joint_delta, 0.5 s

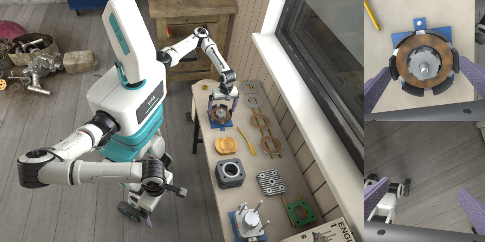R joints -15 128 26 110 -53 83 -148, 382 -335 305, 0 0 -100, 0 -100 0, 128. L joints 78 82 -89 121 83 -81 -14, 353 376 81, 0 0 -100, -80 -60 0, 127. Torso joints 387. Base. Camera 593 -576 1188, -29 55 -79, 88 47 1

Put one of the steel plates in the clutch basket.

R499500500499500500500500 L532526555391557461483500 B500500500
